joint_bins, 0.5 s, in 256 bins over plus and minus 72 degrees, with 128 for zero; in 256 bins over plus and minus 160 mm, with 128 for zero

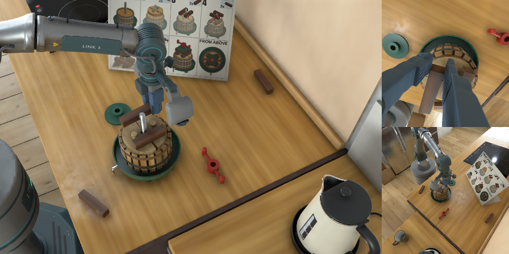R joints 4 25 81 0 74 155, 613 -35 173, 0 1 -100, 37 -93 0, 23. Torso joints 113. Base. Camera 520 -807 1166, 14 56 -81, 97 -24 1

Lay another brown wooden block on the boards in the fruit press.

129 130 131 128 123 128 1 128 128 128 128
